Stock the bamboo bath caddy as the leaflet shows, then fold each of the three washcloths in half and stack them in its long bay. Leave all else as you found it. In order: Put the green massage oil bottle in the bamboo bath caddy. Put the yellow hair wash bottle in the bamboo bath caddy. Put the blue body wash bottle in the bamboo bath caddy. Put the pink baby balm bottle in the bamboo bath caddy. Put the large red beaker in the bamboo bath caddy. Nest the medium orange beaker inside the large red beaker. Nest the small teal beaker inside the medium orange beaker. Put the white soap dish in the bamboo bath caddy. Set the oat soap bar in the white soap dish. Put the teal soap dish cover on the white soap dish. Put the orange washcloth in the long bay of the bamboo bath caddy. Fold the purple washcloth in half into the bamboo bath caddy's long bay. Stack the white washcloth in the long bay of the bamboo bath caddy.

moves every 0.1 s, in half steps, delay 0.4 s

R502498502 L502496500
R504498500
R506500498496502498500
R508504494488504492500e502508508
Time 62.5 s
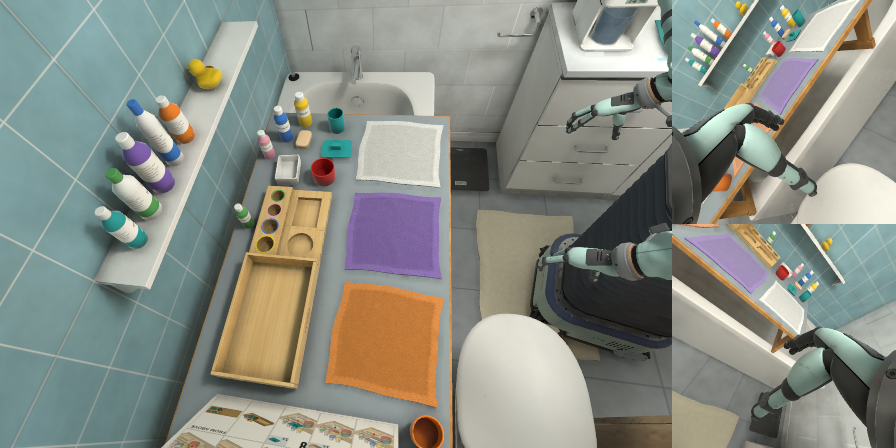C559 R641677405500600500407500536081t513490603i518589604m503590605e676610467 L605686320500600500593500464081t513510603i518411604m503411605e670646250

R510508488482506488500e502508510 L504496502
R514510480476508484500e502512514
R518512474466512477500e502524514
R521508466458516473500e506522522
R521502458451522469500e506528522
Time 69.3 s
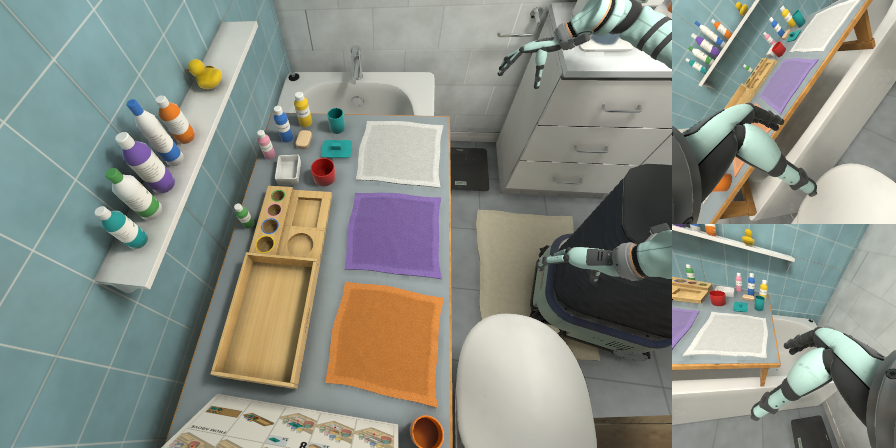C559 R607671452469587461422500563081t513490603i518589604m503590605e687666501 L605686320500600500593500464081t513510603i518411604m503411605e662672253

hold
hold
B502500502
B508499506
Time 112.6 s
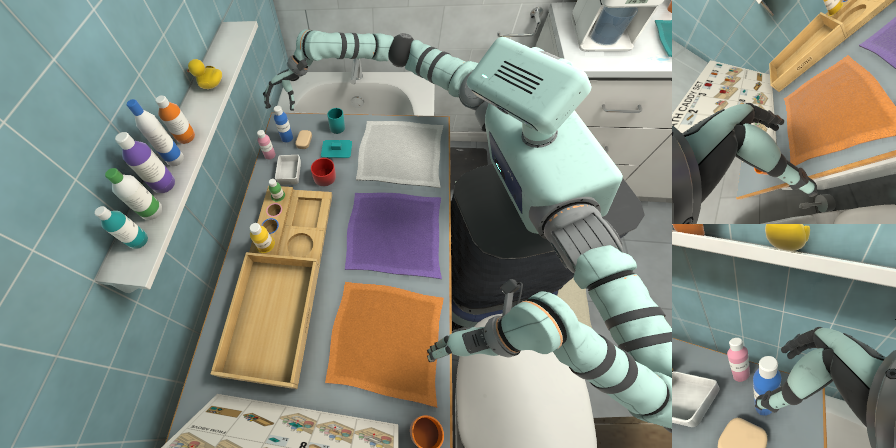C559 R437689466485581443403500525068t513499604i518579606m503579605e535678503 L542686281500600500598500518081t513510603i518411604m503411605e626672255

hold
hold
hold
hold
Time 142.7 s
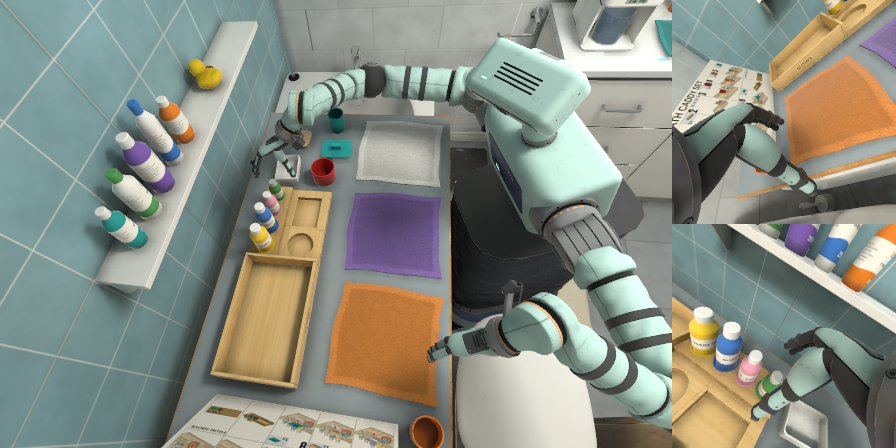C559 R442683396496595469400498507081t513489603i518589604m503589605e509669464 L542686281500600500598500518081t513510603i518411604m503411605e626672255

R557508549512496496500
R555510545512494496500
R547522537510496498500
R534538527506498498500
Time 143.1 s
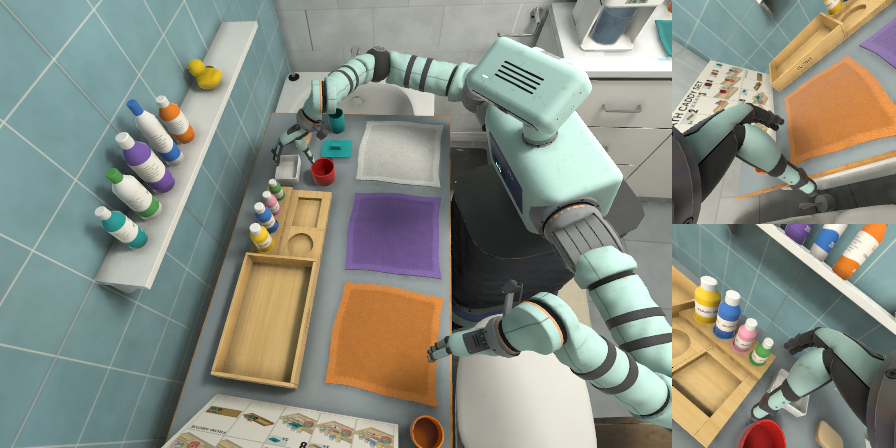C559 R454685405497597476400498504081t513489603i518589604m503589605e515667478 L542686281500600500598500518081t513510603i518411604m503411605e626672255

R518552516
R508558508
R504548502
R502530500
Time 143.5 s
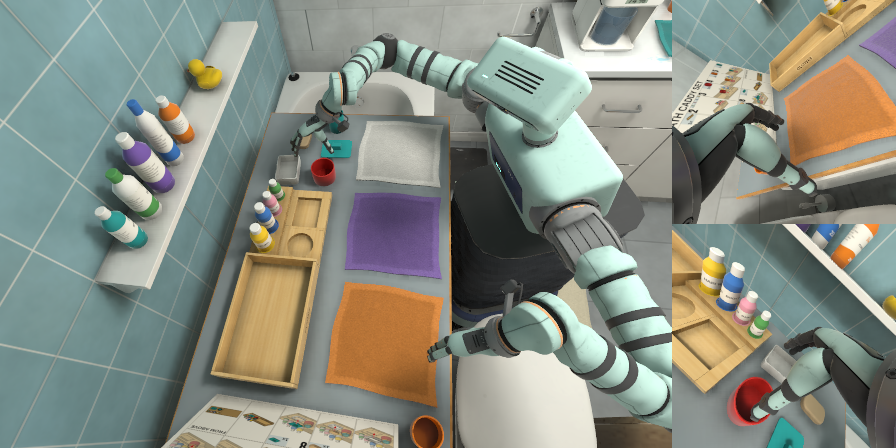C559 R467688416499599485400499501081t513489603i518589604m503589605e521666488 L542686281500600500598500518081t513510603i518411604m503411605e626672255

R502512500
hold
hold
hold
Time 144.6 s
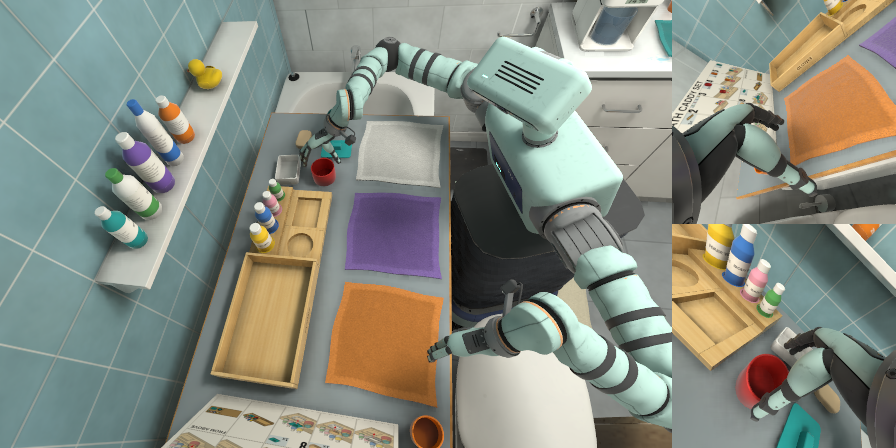C559 R469702417500599486400500500081t513489603i518589604m503589605e523672491 L542686281500600500598500518081t513510603i518411604m503411605e626672255

R500526500
R500518500
R502510502
hold
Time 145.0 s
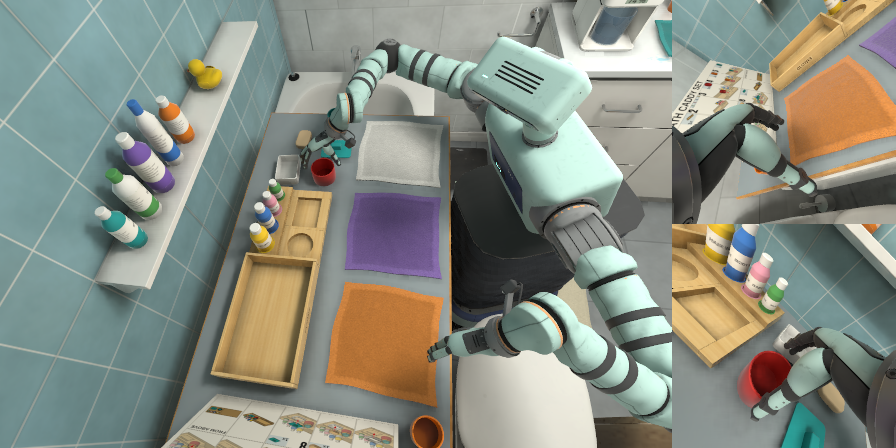C559 R469705418500599486400500500081t513489603i518589604m503589605e524673492 L542686281500600500598500518081t513510603i518411604m503411605e626672255

R502498500
hold
hold
hold
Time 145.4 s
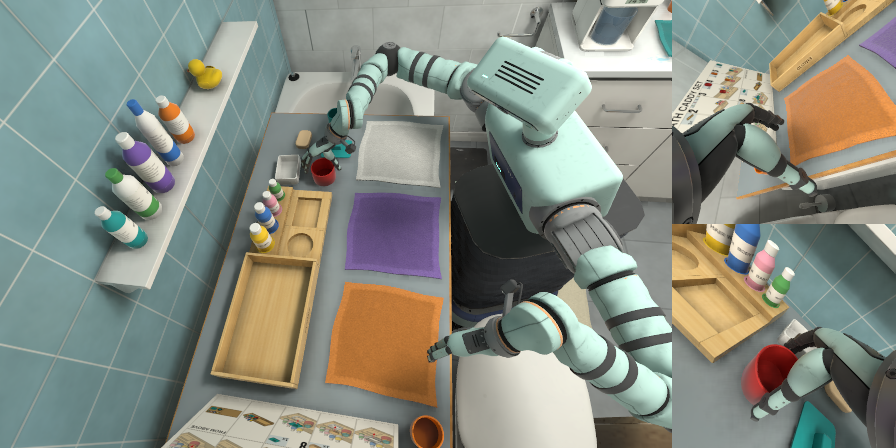C559 R468710418500599486400500500081t513489603i518589604m503589605e524676492 L542686281500600500598500518081t513510603i518411604m503411605e626672255

hold
Rt500505501i500491501m500495500
hold
R502498502t500506501i500492501m500495500
Rt500507500i500494500m500495500
Rt500506500i500494500m500495500
Rt500506500m500495500
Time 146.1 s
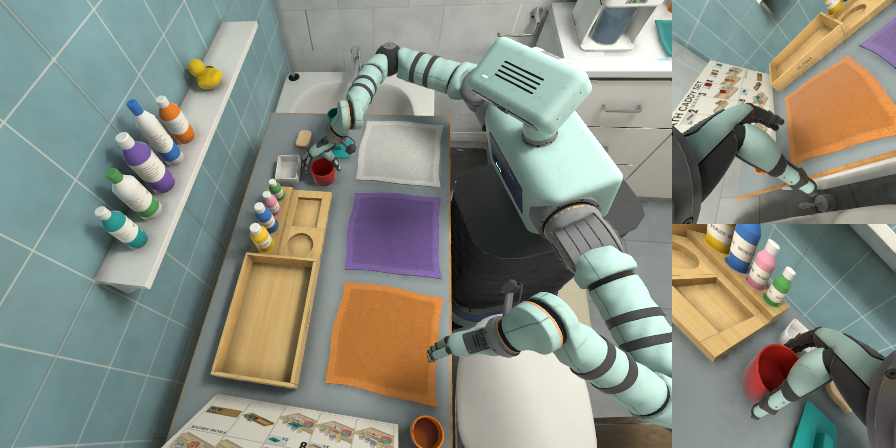C559 R468711417500599486400500500081t513491604i518584605m503587605e524676492 L542686281500600500598500518081t513510603i518411604m503411605e626672255

Rt500500501i500501500m500495500
Ri500501500m500495500
Rm500495500
Rt500503500i500497500m500499500
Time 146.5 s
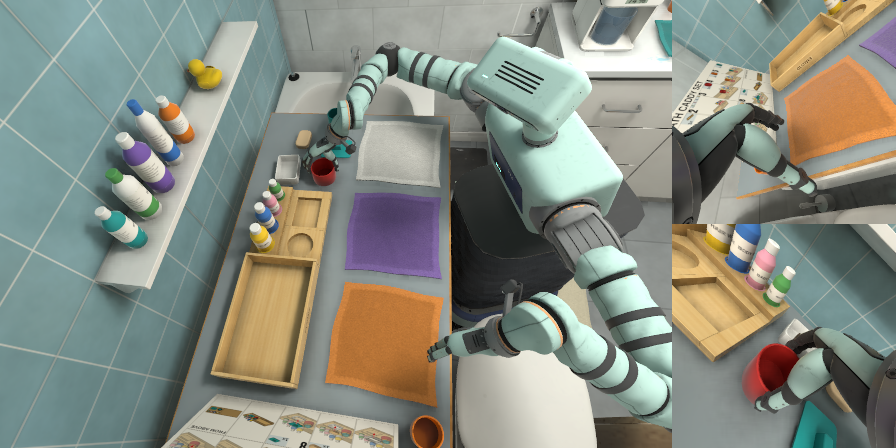C559 R469711418500599486400500500069t513497604i518578605m503581605e524676492 L542686281500600500598500518081t513510603i518411604m503411605e626672255

Rt500509501i500494501m500499500
Rt500515501i500491501m500497500
Rt500516501i500490501m500495500
hold
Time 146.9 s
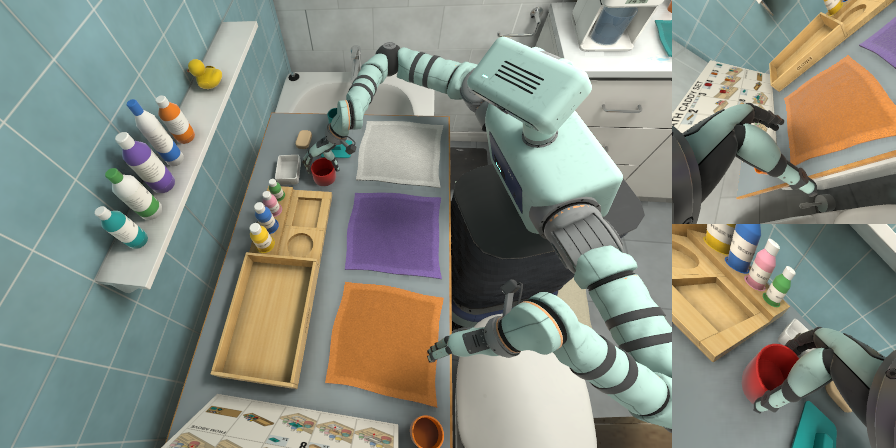C559 R469711418500599486400500500070t513496605i518579605m503578605e524676492 L542686281500600500598500518081t513510603i518411604m503411605e626672255

Rt501514501
hold
Ri499490500
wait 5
R502488500
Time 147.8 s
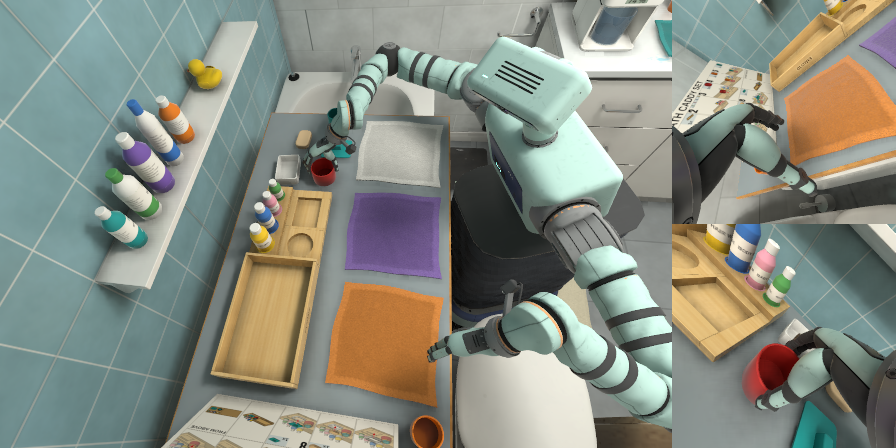C559 R469711418500599486400500500066t513499605i518577605m503577605e524676492 L542686281500600500598500518081t513510603i518411604m503411605e626672255

R502476500
R502458498
R500446496
R498448486
R496458474
R493474458
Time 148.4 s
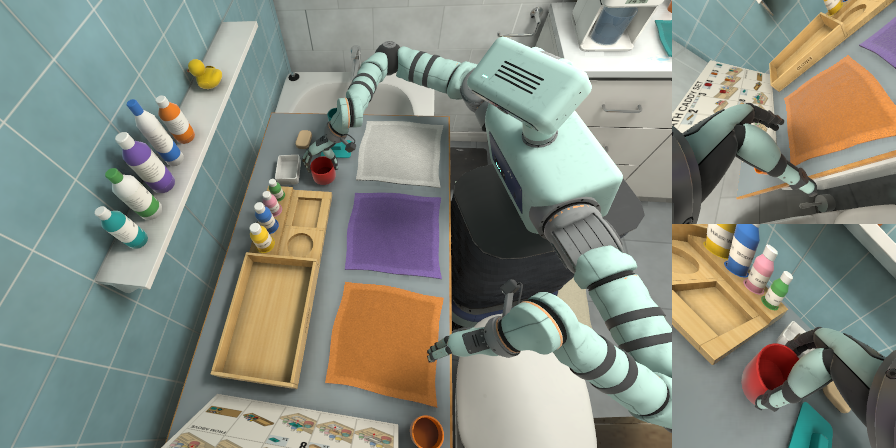C559 R469708417500599486400500500066t513499605i517577605m503577605e524675492 L542686281500600500598500519081t513510603i518411604m503411605e626672255

R489488448
R487494442
R487496438
R489496438
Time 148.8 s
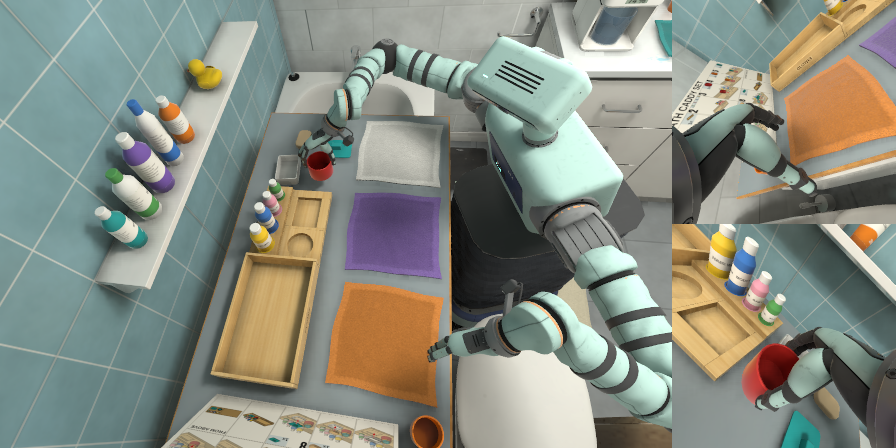C559 R468698413500599486400500500066t513499605i517577605m503577605e521670488 L542686281500600500598500519081t513510603i518411604m503411605e626672255

R489496440
R487496440
R487496440
R489496440
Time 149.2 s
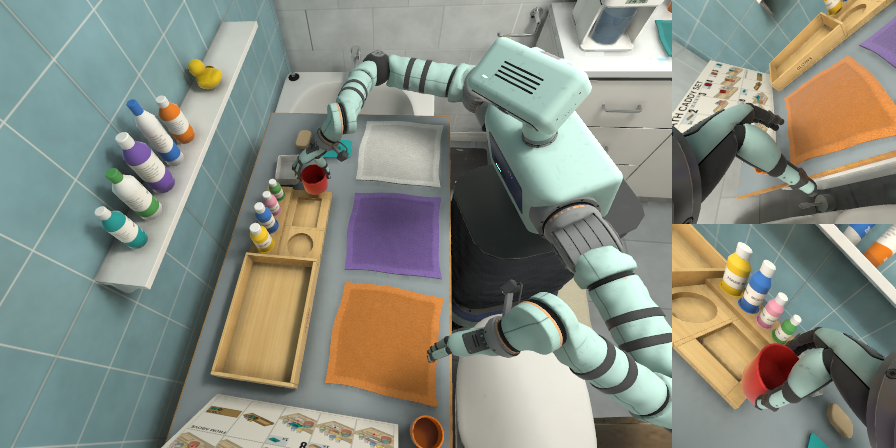C559 R464697399500599486400500500066t513499605i517577605m503577605e514671476 L542686281500600500598500519081t513510603i518411604m503411605e626672255

R487494440
R487496440
R489498440
R489496440
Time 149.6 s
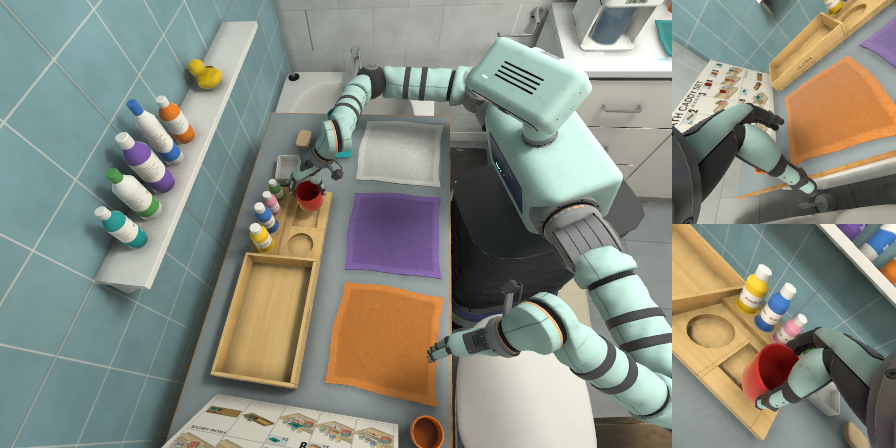C559 R461697387500599486400500500066t513499605i517577605m503577605e509671463 L542686281500600500598500519081t513510603i518411604m503411605e626672255

R487496440
R487496442
R489500446
R491516462
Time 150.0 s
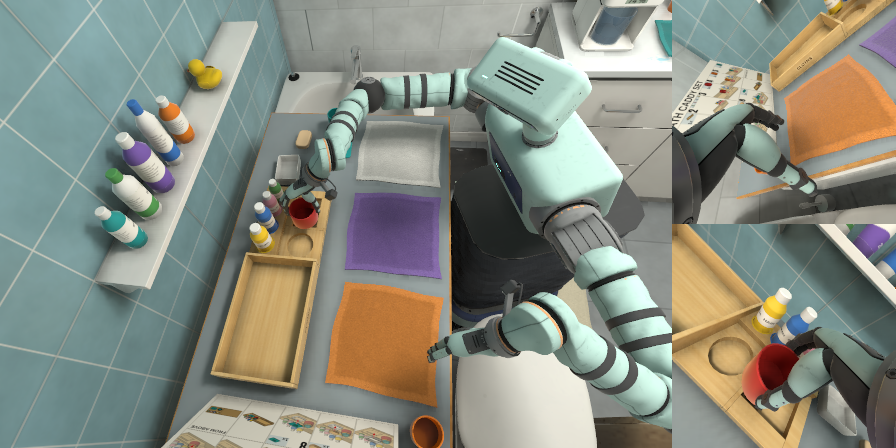C559 R458697373500599486400500500066t513499605i517577605m503577605e507670448 L542686281500600500598500519081t513510603i518411604m503411605e626672255

R494532478
R496530490
R498520500
R502508502
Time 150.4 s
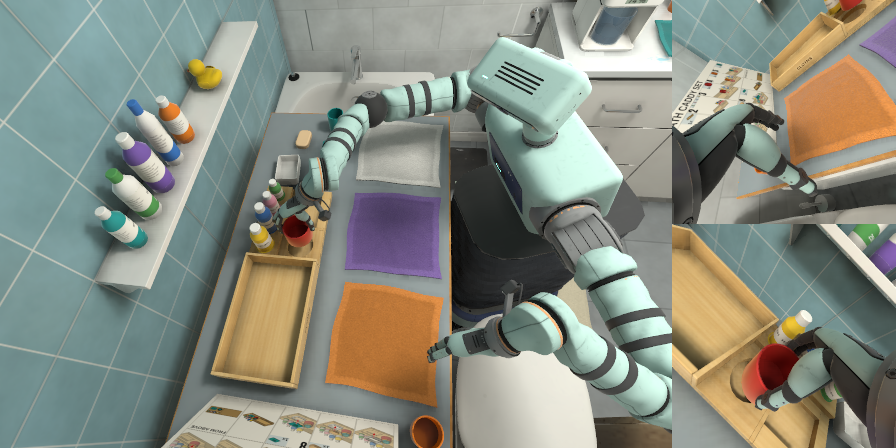C559 R455697360500599486400500500066t513499605i517577605m503577605e508670434 L542686281500600500598500519081t513510603i518411604m503411605e626672255

R502500502t499514501m501495500
hold
hold
hold
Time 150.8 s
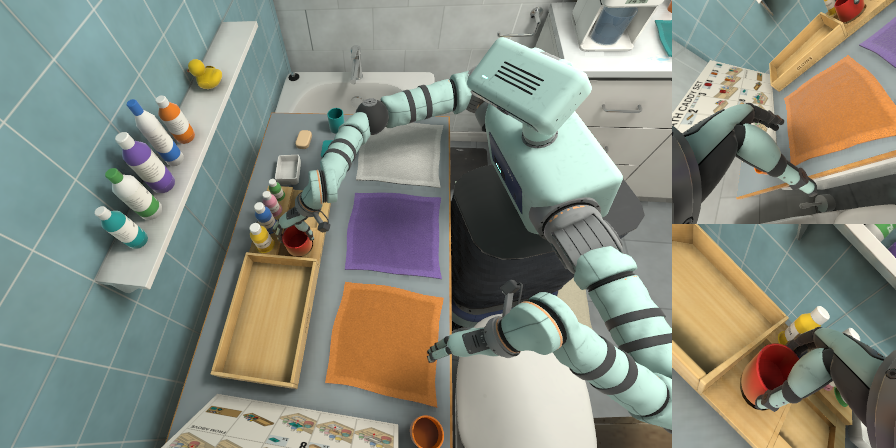C559 R453704356500599486400500500066t513499605i517577605m503577605e508673430 L542686281500600500598500518081t513510603i518411604m503411605e626672255

hold
R502496504
R502498504
R502502504
R502504504t501514501
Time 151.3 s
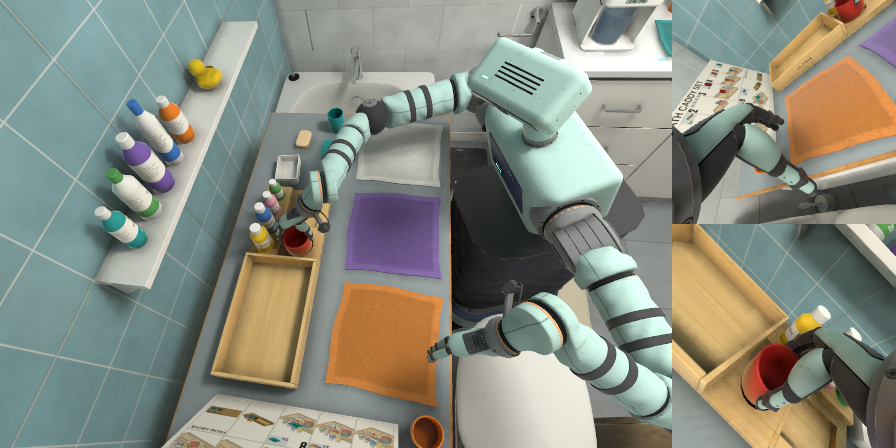C559 R453704356500599486400500500066t512499605i518577605m503577605e508673430 L542686281500600500598500519081t513510603i518411604m503411605e626672255

R502504504
R502504504
R504504502
R504504502
R502504502
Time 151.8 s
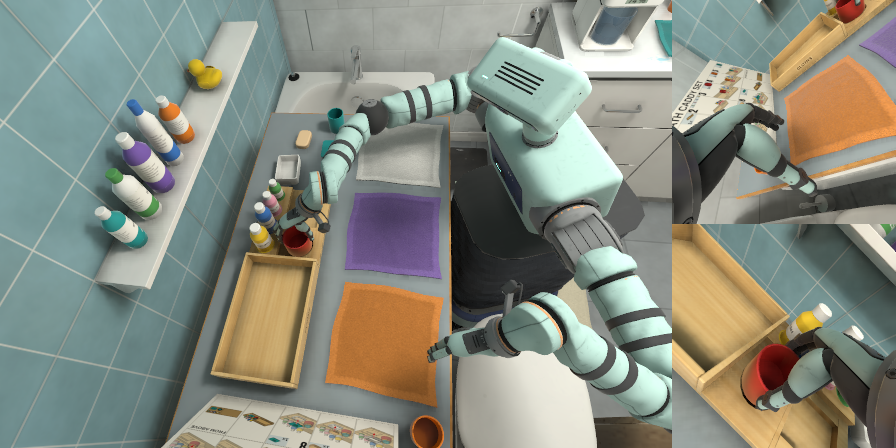C559 R453706357500599486400500500066t512499605i518577605m503577605e508674431 L542686281500600500598500518081t513510603i518411604m503411605e626672255

R502504504
R502502504
R502502502
Rt502514501
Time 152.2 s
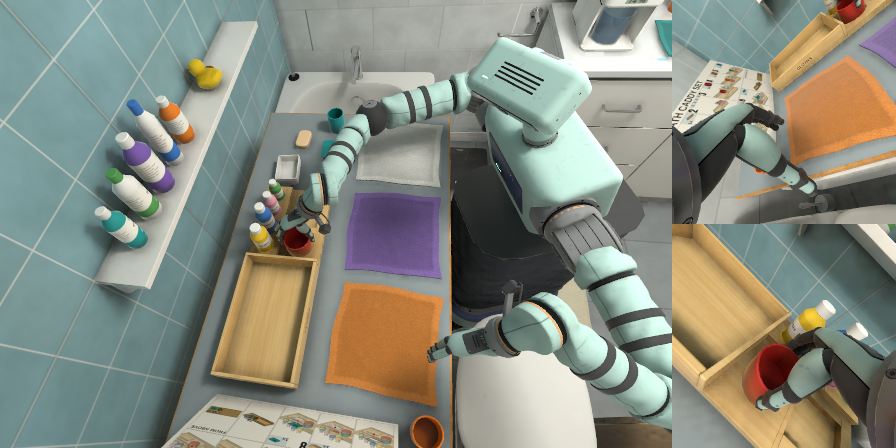C559 R453707357500599486400500500066t512499605i518577605m503577605e508675431 L542686281500600500598500518081t513510603i518411604m503411605e626672255

R502498502
hold
hold
Rt500507501i500495500m500498500
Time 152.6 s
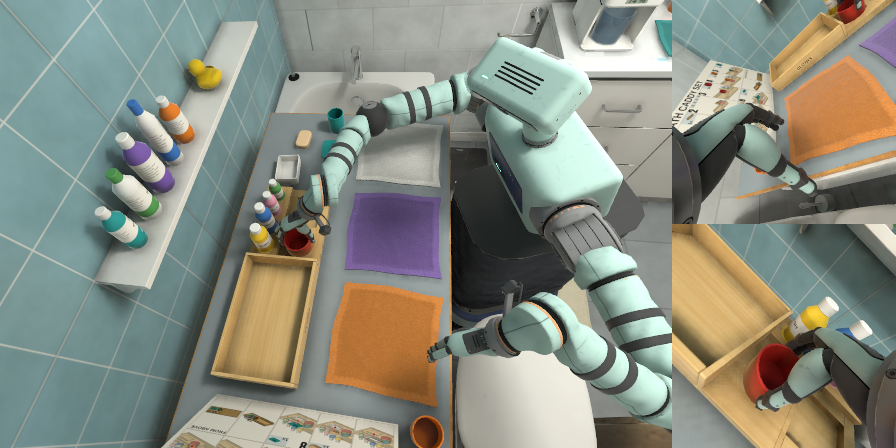C559 R453709357500599486400500500066t512499605i518577605m503577605e508675431 L542686281500600500598500519081t513510603i518411604m503411605e626672255

Rt499500500i500500501m500501500
Rt500499500i500501500
Rt500499500i500502500m500502500
Rt500498500i500502500m500502500
Rt500498500i500503500m500503500
Rt500494499i500506500m500509500
hold
Ri500505499
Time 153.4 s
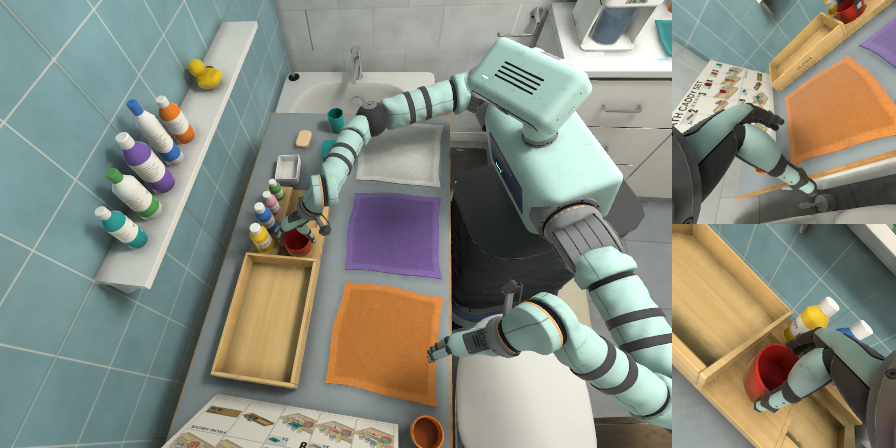C559 R453709357500599486400500500071t513496605i518580605m503579605e508676431 L542686281500600500598500518081t513510603i518411604m503411605e626672255

Rt500499500
hold
hold
hold
hold
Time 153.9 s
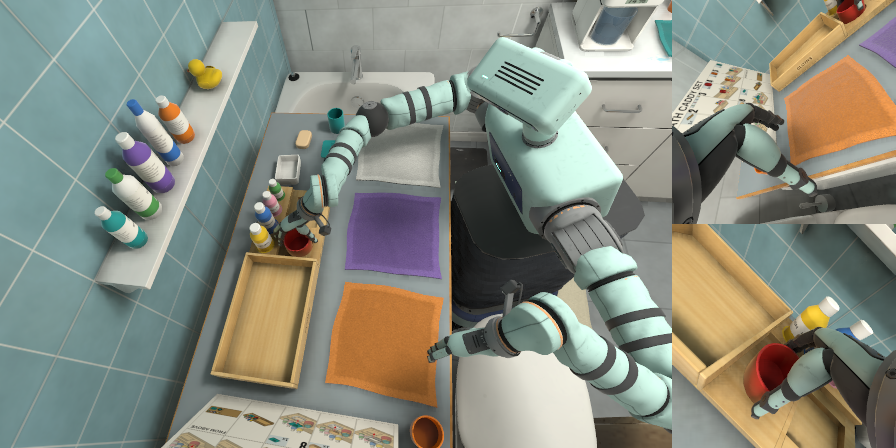C559 R453709357500599486400500500081t513490604i518586605m503588605e508676431 L542686281500600500598500518081t513510603i518411604m503411605e626672255

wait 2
R502486502 L500496498500496500500t500498500i500501500m500501500
R502472504 L498496494500492500500t500490503i500506502m500504501
R504452504 L498496488500486500500t500495501i500504501m500504500
R504438506 L496496484500482500500t500501500i500501500m500502500
R506440520 L492496480498480502500t500504499
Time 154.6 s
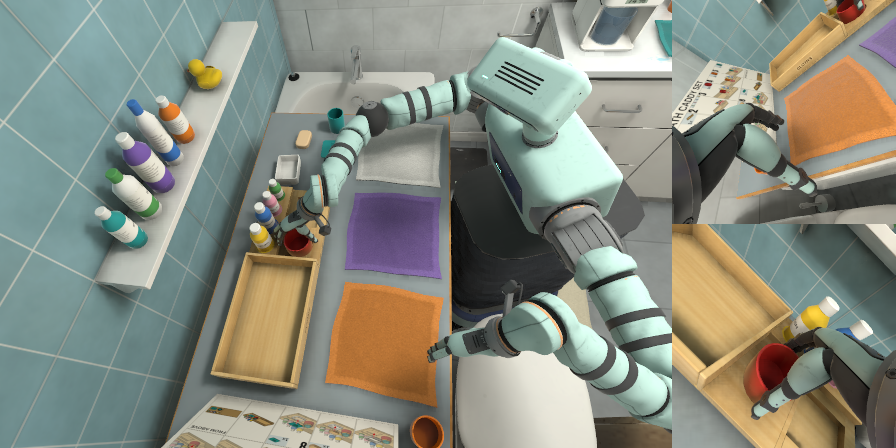C559 R453709357500599486400500500081t513490604i518587604m503588605e508676431 L542686281500600500598500519081t513510603i518411604m503411605e626672255

R509452536 L492498480498478500500
R513470554 L492498480500480500500
R517484568 L492498480500482500500
R517490574 L492500480498482500500
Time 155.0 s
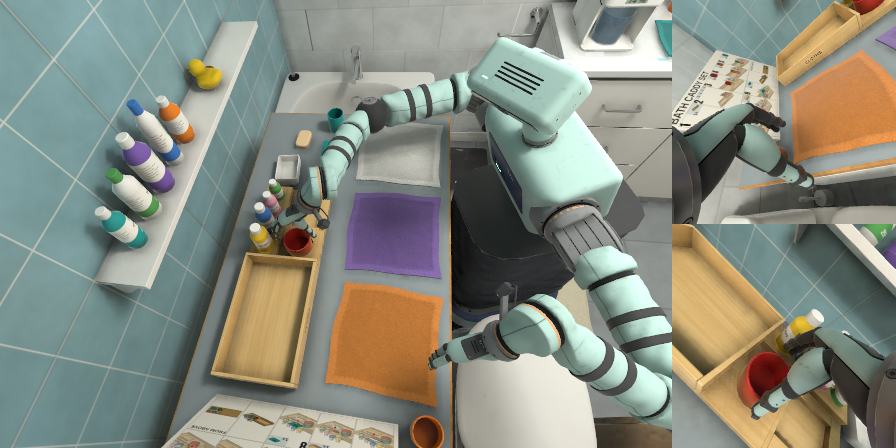C559 R453700357500599486400500500081t513490604i518587604m503588605e508671431 L541686278500600501596499528077t513505605i518417606m503414606e626671255

R517492576 L492500480498480500500
R519494576 L492500480500482502500
R519492576 L492500480500482502500
R519492576 L494498480498482500500
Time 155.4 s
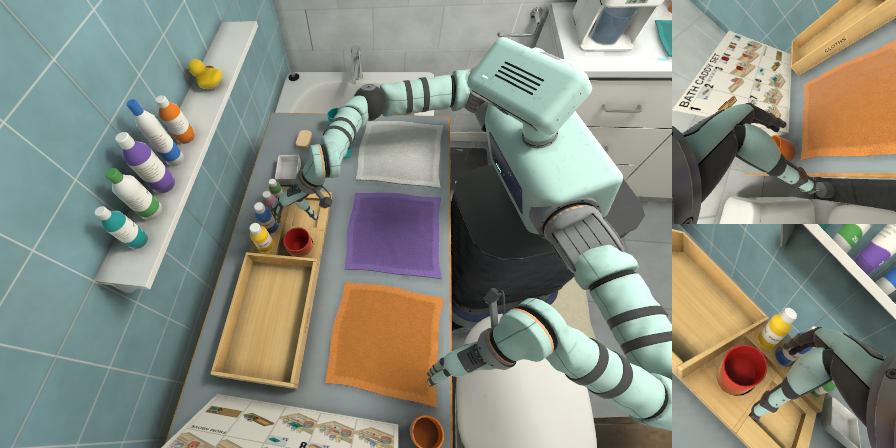C559 R455693366499599486400499500081t513490604i518587604m503588605e507669442 L539686274500600501591500541080t513508604i518417606m503414605e624668255

R519494578 L494498480498482500500
R517494578 L492500480500482500500
R517492576 L492500480500482500500
R517492576 L492500480498482500500
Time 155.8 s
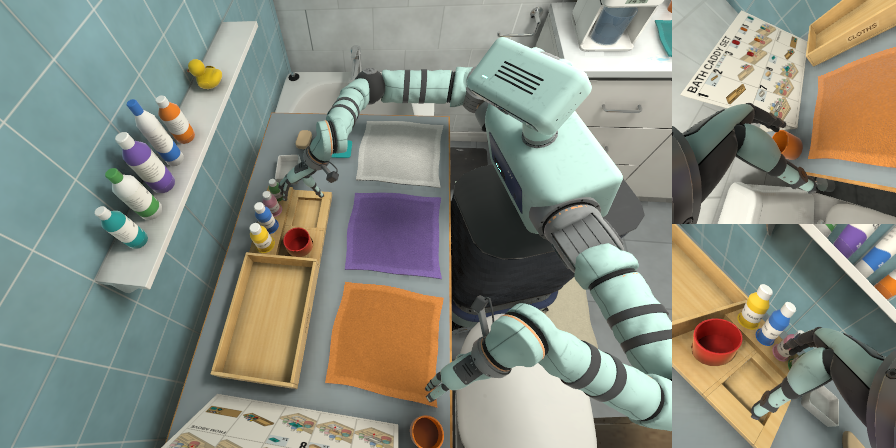C559 R459692384499599486400499500081t513490604i518587604m503588605e508669458 L536687268500600501584500555080t513508604i518417606m503414605e623665255

R519492576 L492500480498482500500
R519494576 L492500480500480500500
R517492576 L492500480500480502500
R517492576 L492500478500482502500
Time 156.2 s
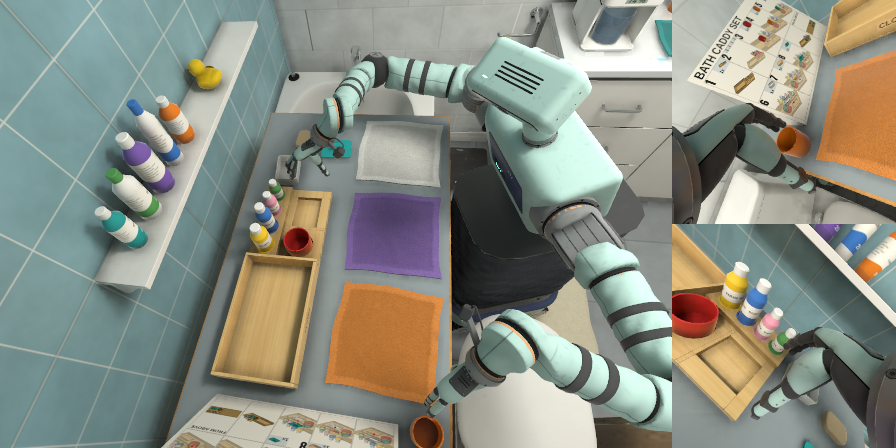C559 R462691398499599485400499500081t513490604i518587604m503588605e513669474 L535688264500600501576499565080t513508604i518417606m503414605e621662255

R519494576 L492498480498482500500
R519494576 L494500480498482500500
R517494574 L492502480500482500500
R517496574504506500500 L492504480500484500500
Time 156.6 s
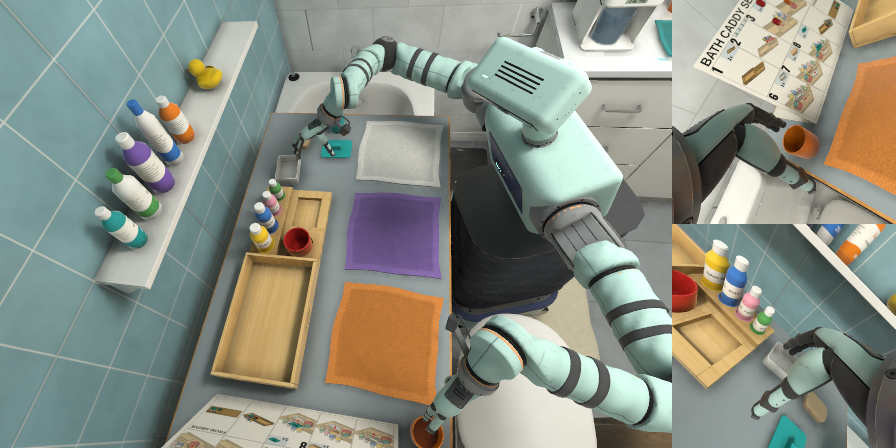C559 R467690417499599485400499500081t513490604i518587604m503588605e521667489 L532689258500600501565500576080t513508604i518417606m503414605e619659255

R517502574506512498500 L494506482498486500500
R519508572508516498500 L494510484498486502500
R519510572510520498500 L494512484500488502500
R517510572510522498500 L494514484500488500500
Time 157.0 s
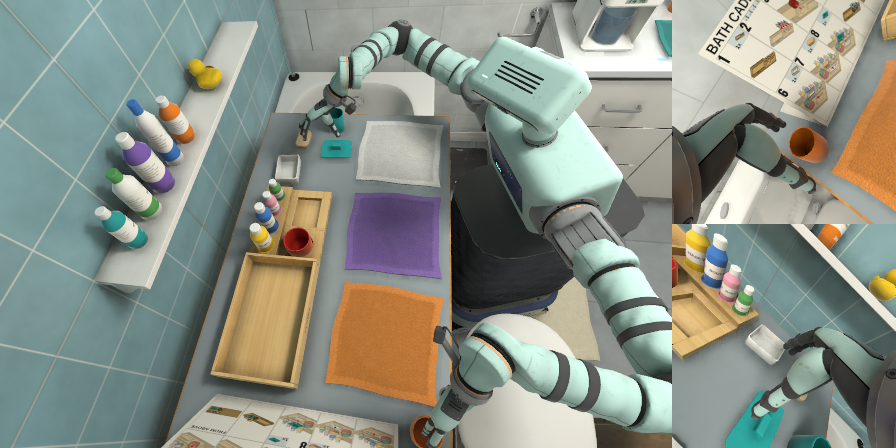C559 R471689433499599486400499500081t513490604i518587604m503588605e533664501 L530690253500600500553500585080t513508604i518417606m503414605e616656256

R517510572508520498500 L494514484500488500500
R517512570508520498500 L494514486500490500500
R517510564510520498500 L496512486500490500500
R513506548508514498500 L496508490500492500500
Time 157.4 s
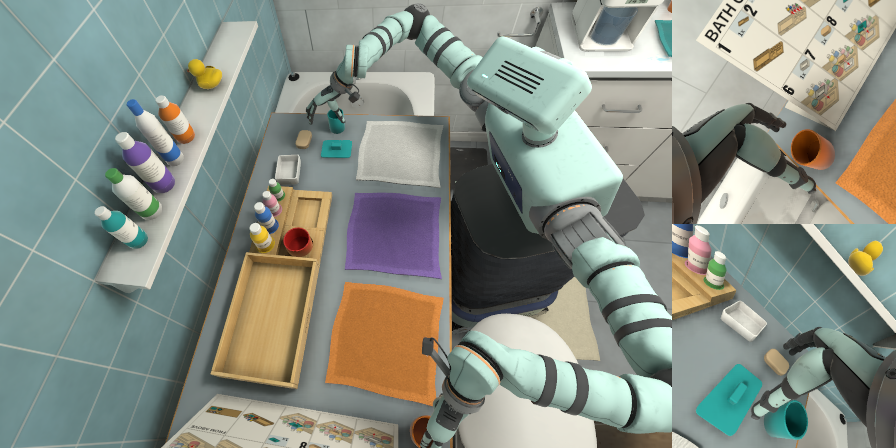C559 R474691450499600491401500512081t513490604i518587604m503588605e545658509 L528693249500600500544500590080t513508604i518417606m503414605e613653257

R507504530504508498500 L498504494
R504500516502504500500 L500500498500498500500
hold
hold
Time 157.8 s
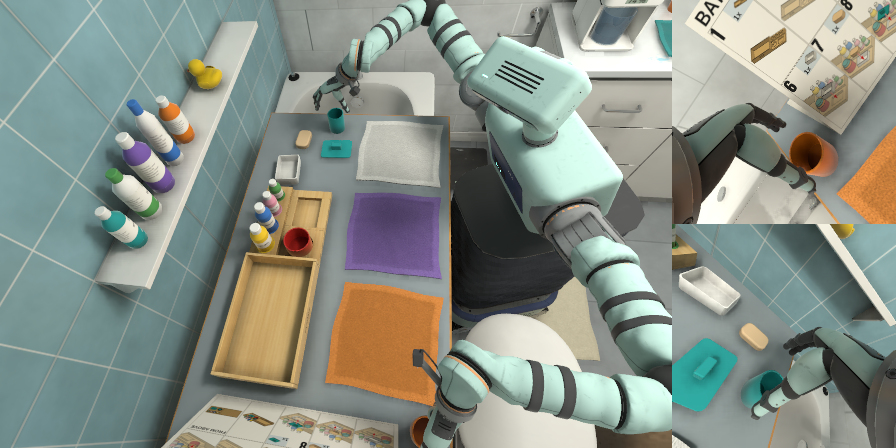C559 R478694465499600498404500527081t513490604i518587604m503588605e555652512 L526696246500600500536500593080t513508604i518417606m503414605e610650257

hold
hold
hold
hold
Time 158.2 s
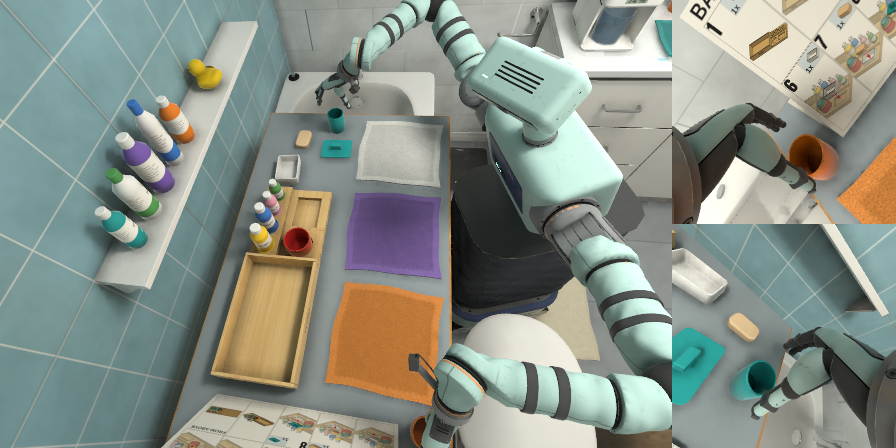C559 R478695469500600500405500531081t513490604i518587604m503588605e557650512 L526697245500600500534499594080t513508604i518417606m503414605e609649258

R502498500 L504494502
hold
R502498500 L504496502
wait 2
L502500502
L502508502
L504518502
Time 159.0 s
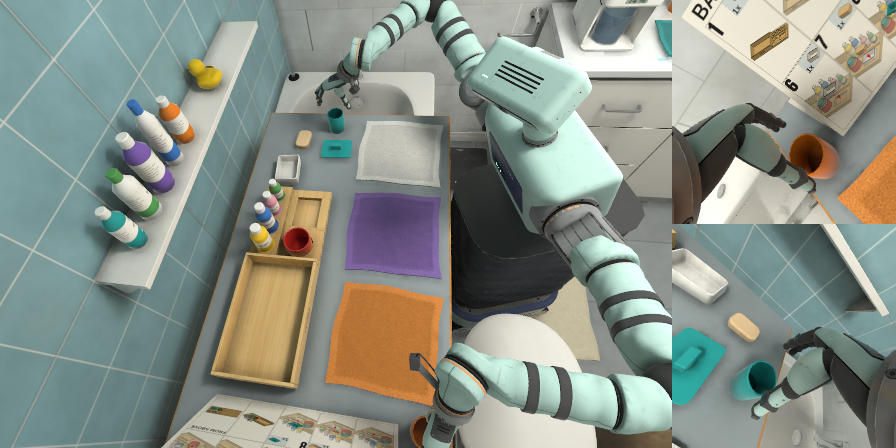C559 R478695469500600500405500531081t513490604i518587604m503588605e557650512 L526697245500600500534499594080t513508604i518417606m503414605e609650258

L504526504
L502528504
L502526502
L502520500
L504512500
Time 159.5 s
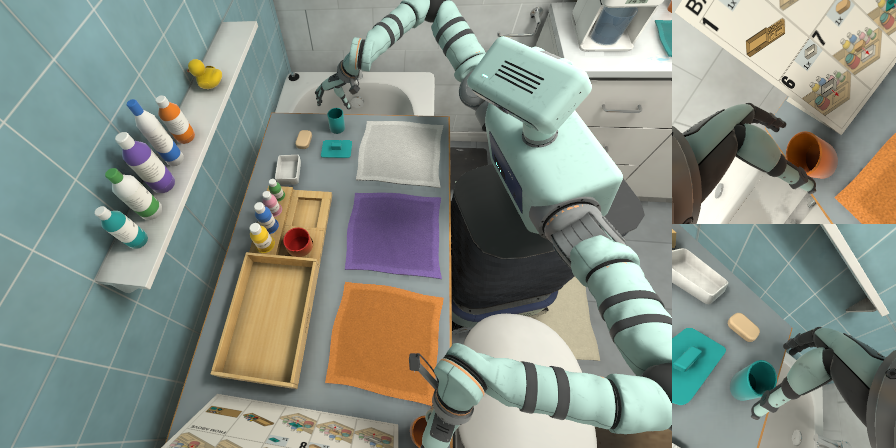C559 R478695469500600500405500531081t513490604i518587604m503588605e557650512 L526699245501600500534499594080t513508604i518417606m503414605e609650258

hold
hold
hold
Lt500493501i500500499m500505500
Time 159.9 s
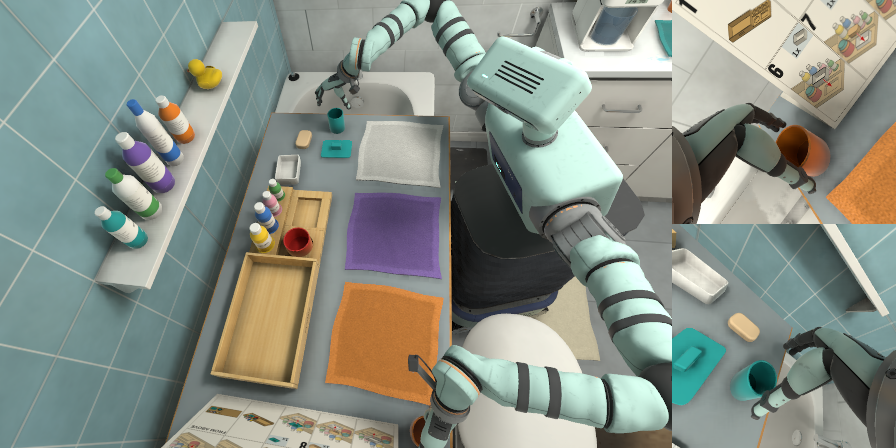C559 R478695469500600500405500531081t513490604i518587604m503588605e557650512 L526706245501600500534499594080t513508604i518417606m503414605e608650258

Li500500499
Lt500494500i500500499
Lt500497500i500498499m500505500
Lt500497500m500505500
Lt500496500i500495498m500505500
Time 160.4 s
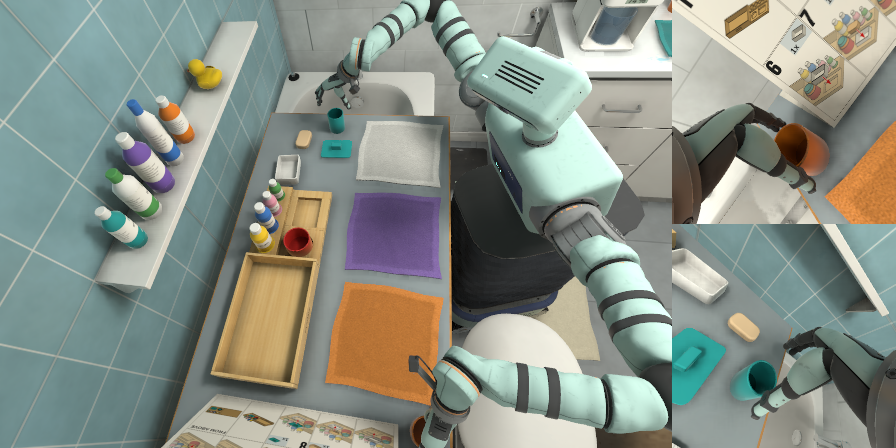C559 R478695469500600500405500531081t513490604i518587604m503588605e557650512 L526707245500600500534499594080t513508604i518417606m503414605e609650258

Li500492498m500505500
Lt500497500m500505500
Lt500497500m500505500
Lt500496500m500505500
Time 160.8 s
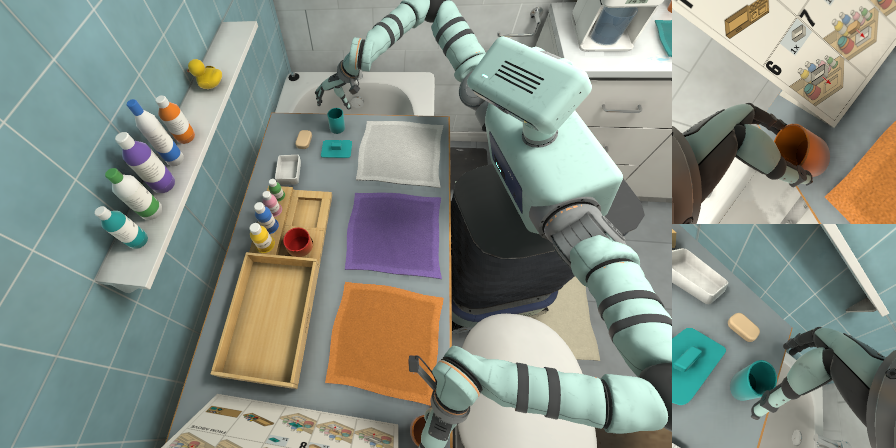C559 R478695469500600500405500531081t513490604i518587604m503588605e557650512 L526706245500600500534499594067t513500605i517421607m504421605e609650258

Lt500497500i500501500m500501500
Lt500492500i500505501m500502499
Lt500487500i500508502m500504499
Li500507502
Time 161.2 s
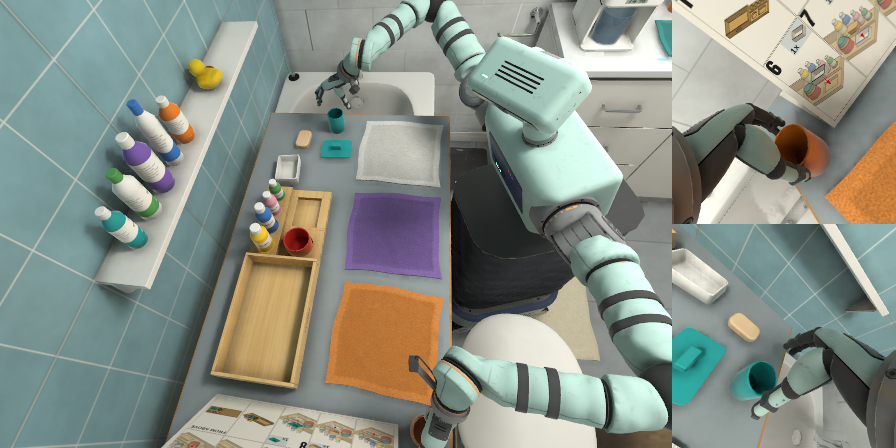C559 R478695469500600500405500531081t513490604i518587604m503588605e557650512 L526706245500600500534499594065t513497605i517415605m504426605e609650258

Lt500488499i500507501m500508499
Lt499490499m500510499
hold
Lt499488499m501511499
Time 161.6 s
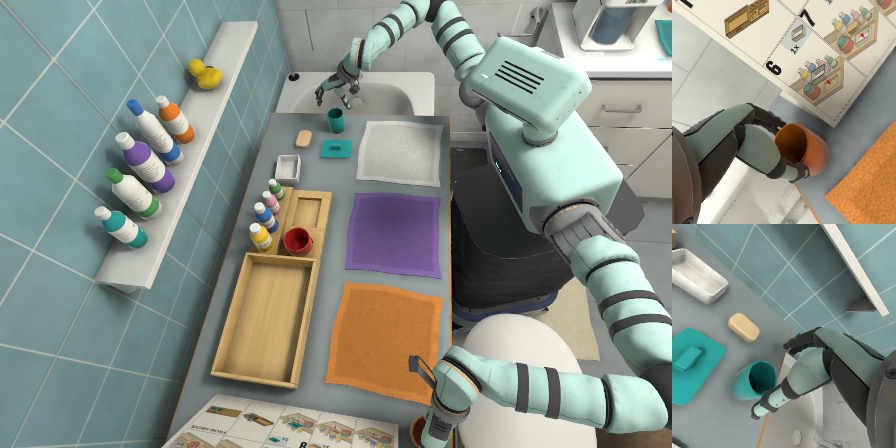C559 R478695469500600500405500531081t513490604i518587604m503588605e557650512 L526707245500600500534499594059t513493605i517419606m503425605e609650258

hold
hold
hold
hold
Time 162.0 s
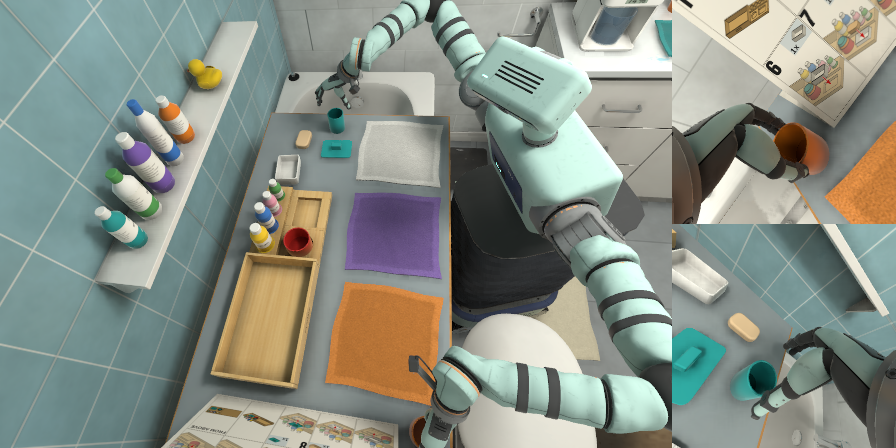C559 R478695469500600500405500531081t513490604i518587604m503588605e557650512 L526707245500600500534499594057t513493605i517423607m503425605e609650258

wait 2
L502486504
L504474508500502502500
L506460516498506502500
L506452524498510500500
L501464538500518498500
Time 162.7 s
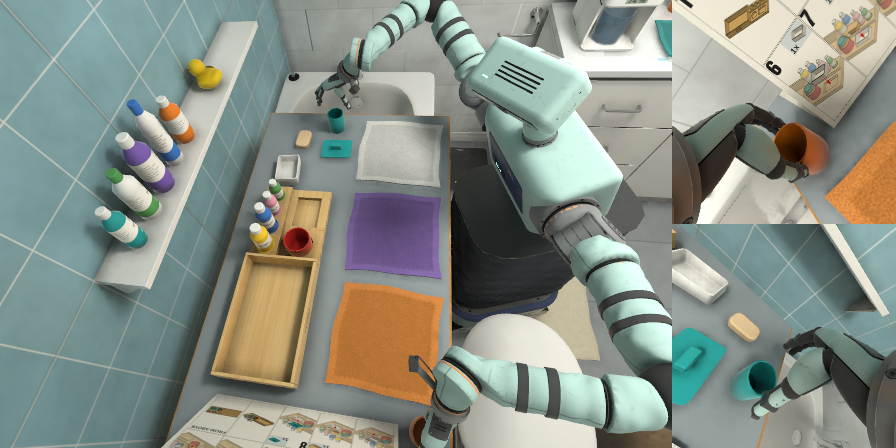C559 R478695469500600500405500531081t513490604i518587604m503588605e557650512 L526706245500600500534499594057t513493605i518423607m504425605e609650258

L499484550500526500500
L499494554500530500500
L499496554502532500500
L499498556502532500500
